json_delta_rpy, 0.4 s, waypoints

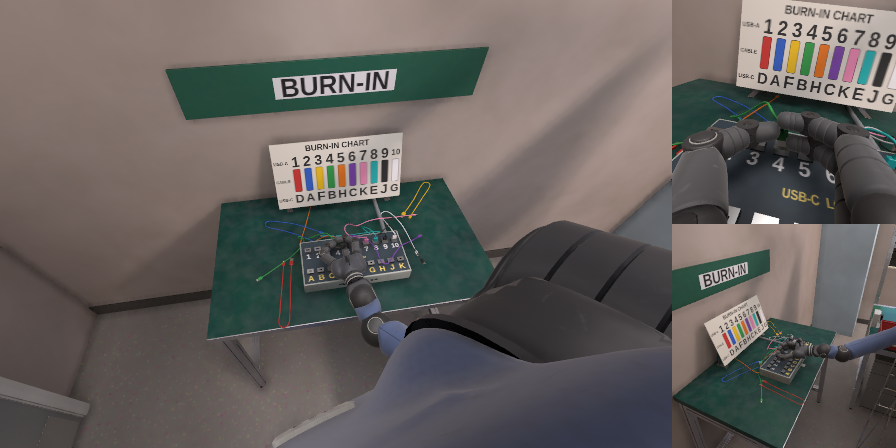R 635 -415 96, 93 -30 -23, -30 -95 5, 1, tips 0 -16 160, 15 1 158, -15 13 161. Base. Head -35 50. Camera 114 -50 953, 53 -36 -77, -57 -82 0

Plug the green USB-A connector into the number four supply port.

{"arm": {"position": {"x": -0.2, "y": -2.6, "z": -0.4}, "rotation": {"roll": 4.3, "pitch": -1.8, "yaw": -0.2}, "grip": 0.00, "thumb": {"thumb_x": 0.0, "thumb_y": 9.6, "thumb_z": -5.9}, "index": {"index_x": 0.0, "index_y": -3.5, "index_z": -1.9}, "middle": {"middle_x": 0.0, "middle_y": -9.2, "middle_z": -4.6}}, "head": {"pan": 0.1, "tilt": -0.1}}
